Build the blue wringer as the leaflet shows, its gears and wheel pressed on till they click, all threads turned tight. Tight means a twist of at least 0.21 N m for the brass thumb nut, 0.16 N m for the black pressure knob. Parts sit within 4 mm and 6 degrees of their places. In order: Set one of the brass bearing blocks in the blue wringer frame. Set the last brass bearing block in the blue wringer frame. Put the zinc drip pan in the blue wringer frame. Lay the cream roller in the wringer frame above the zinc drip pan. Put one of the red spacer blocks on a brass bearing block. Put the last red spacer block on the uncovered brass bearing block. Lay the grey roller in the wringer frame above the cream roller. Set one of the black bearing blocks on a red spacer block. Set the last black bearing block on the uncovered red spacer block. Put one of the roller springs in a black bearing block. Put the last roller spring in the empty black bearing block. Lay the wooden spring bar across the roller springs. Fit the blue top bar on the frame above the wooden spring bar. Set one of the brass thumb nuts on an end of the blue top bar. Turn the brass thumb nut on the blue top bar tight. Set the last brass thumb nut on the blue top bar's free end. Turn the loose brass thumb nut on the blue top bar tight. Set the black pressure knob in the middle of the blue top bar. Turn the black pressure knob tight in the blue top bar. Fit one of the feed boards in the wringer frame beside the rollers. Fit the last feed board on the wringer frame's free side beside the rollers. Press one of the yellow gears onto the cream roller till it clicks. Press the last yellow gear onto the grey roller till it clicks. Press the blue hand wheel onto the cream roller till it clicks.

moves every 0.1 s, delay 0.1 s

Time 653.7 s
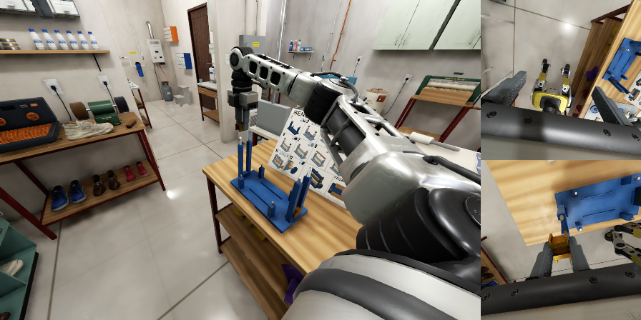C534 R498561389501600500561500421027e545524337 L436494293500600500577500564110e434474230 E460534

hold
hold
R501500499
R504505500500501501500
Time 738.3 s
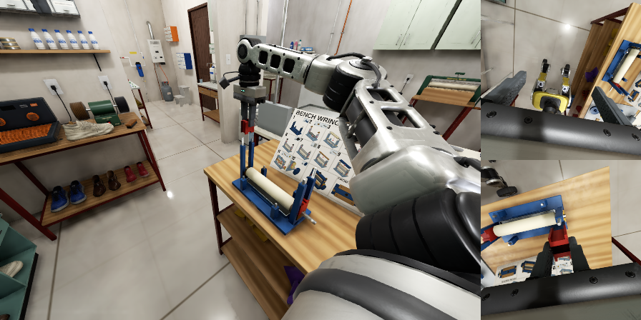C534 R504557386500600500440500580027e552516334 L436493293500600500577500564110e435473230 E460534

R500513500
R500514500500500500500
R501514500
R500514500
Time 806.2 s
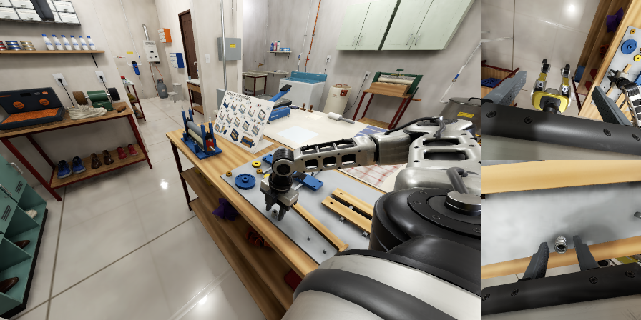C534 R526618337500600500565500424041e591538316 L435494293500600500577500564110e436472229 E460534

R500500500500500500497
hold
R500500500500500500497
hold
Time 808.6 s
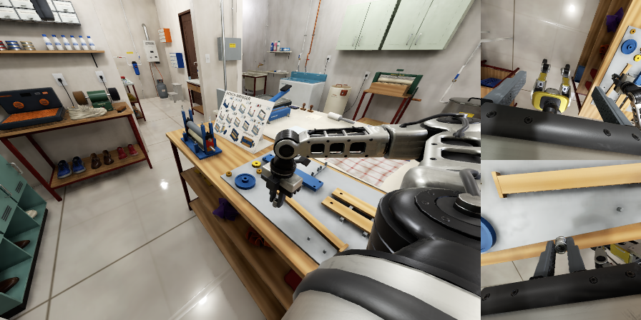C534 R526602337500600501564501424019e593536313 L435494293500600500577500564110e436472229 E460534

R482464532500502500500
R479468538e473497525 Le500500500
R479469539500501500500e470493524
R479469539500502500500
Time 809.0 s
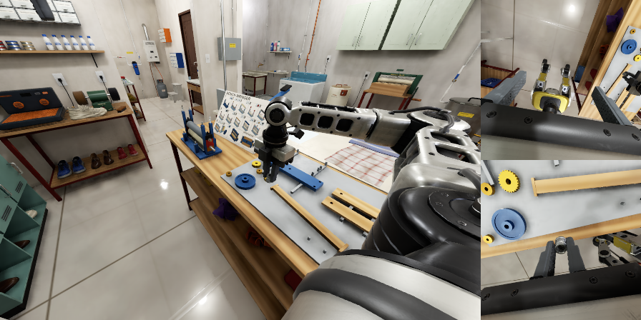C534 R519585349500600500563500422019e586535321 L436494293500600500577500564110e436472229 E460534

R479470538500502500500
R479469539
R480469539501502500500
R481471537
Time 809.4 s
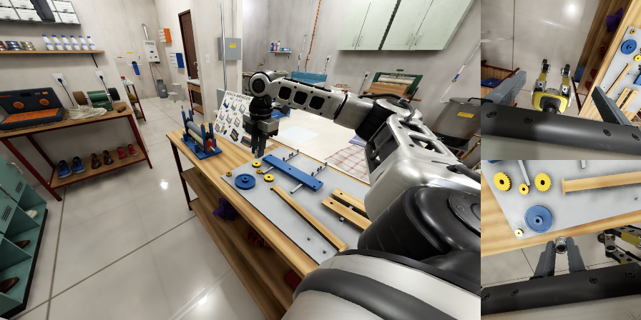C534 R510572366500600500562500421019e571532330 L435494293500600500577500564110e436472229 E460534

R482474533
R486480525501501500500
R491487517
R497493509
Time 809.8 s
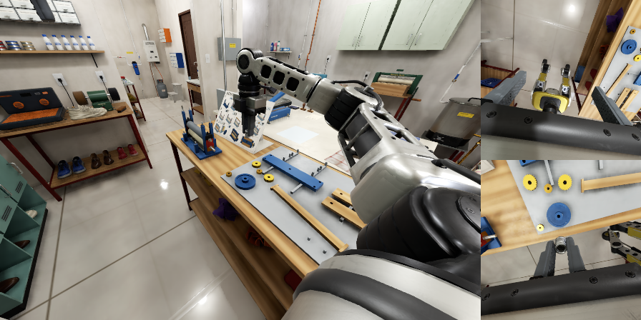C534 R503561379500600500560500420019e556527335 L435494293500600500577500564110e436472229 E460534

hold
hold
hold
hold
B501500500
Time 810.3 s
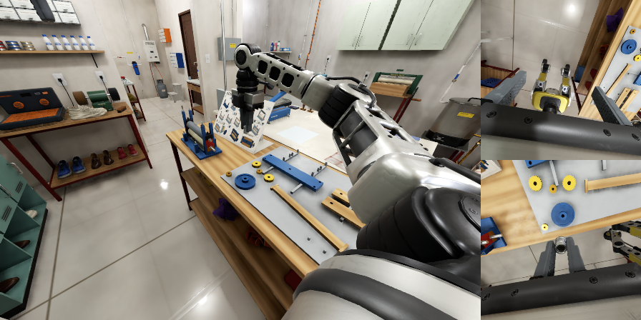C534 R502559382500600501560501420019e554526336 L435494293500600500577500564110e436472229 E460534

B507500500
B517500500
B529500500
B540500500
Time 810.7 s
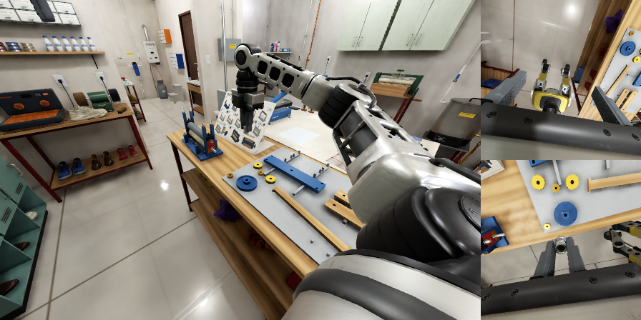C534 R502559382500600501560501420019e554527335 L436494293500600500577500564110e437472228 E460534

B550500500
B558500501
B563500501
B566500500
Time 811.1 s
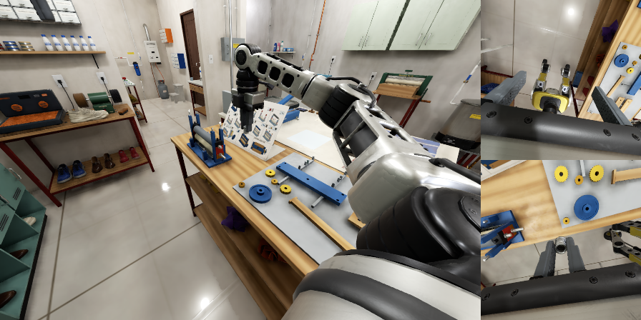C534 R502559382500600501560501420019e556527333 L435494293500600500577500564110e438472227 E460534

B567500500
R500500500 B565500500
B560500500
B554500500
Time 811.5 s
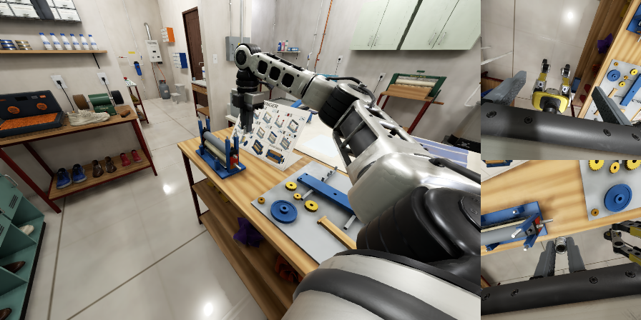C534 R502559382500600501560501420019e556526333 L435494293500600500577500564110e438472226 E460534

B546500501
B536500501
B525500500
B513500500
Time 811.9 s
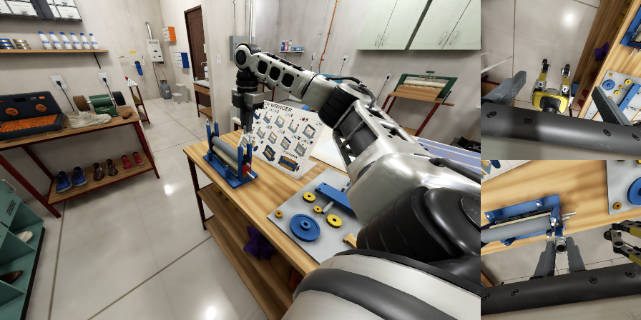C534 R502560382500600501560501420019e555526334 L435494293500600500577500564110e437472228 E460534

hold
hold
hold
hold
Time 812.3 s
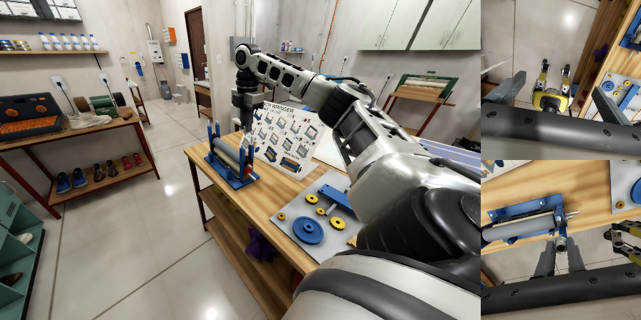C534 R502559382500600501560501420019e553527336 L436494293500600500577500564110e436472229 E460534

hold
hold
hold
R502506501
R503513502
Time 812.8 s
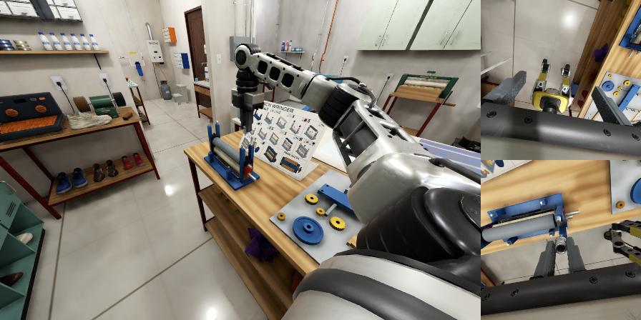C534 R502559382500600501560501420019e554527336 L436494293500600500577500564110e436472229 E460534

R503515501499500499500
R501514500
R500513500
R501514500
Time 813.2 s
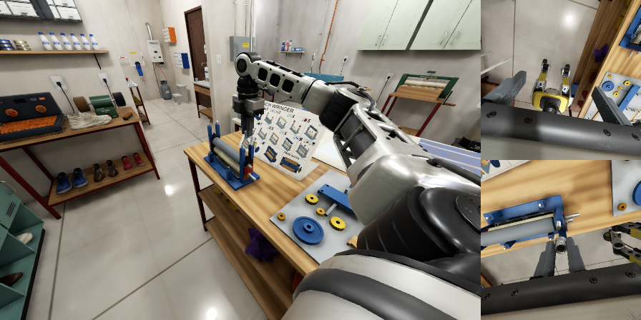C534 R503565382501600500560500420019e555529336 L435494293500600500577500564110e436472229 E460534

R501514500
R500514500
R499513500
R499513500
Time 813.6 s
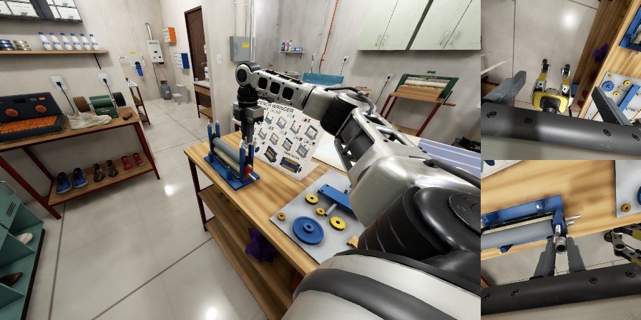C534 R503571382501600500560500420019e556531336 L435494293500600500577500564110e436472229 E460534

R500513500
R501514500
R501517500
R500519500
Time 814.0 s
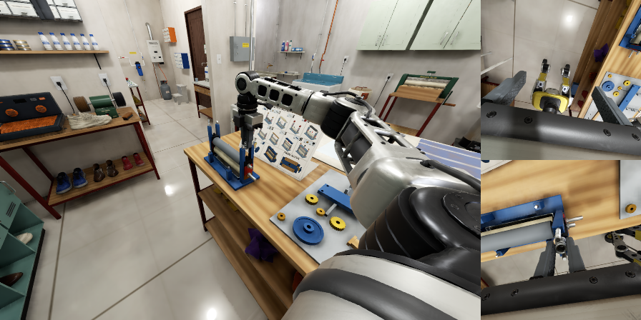C534 R503577382501600500560500420019e557533336 L435494293500600500577500564110e436472229 E460534

R500516500
R500511500
R500509500
R500509500
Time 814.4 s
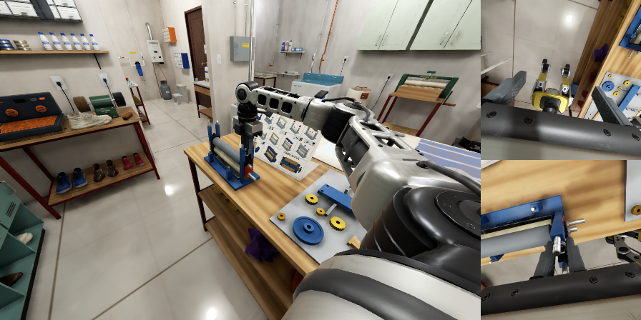C534 R503583382501600500560500420019e557536335 L435494293500600500577500564110e436472229 E460534

R500508500
R500507500
R500505500
hold
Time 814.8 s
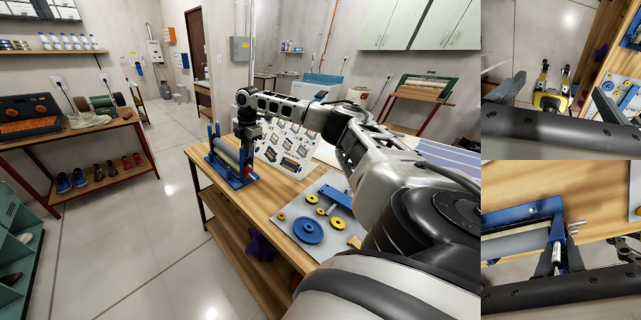C534 R503587382501600500560500420019e558537335 L435494293500600500577500564110e436472229 E460534

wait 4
R500499499
hold
hold
hold
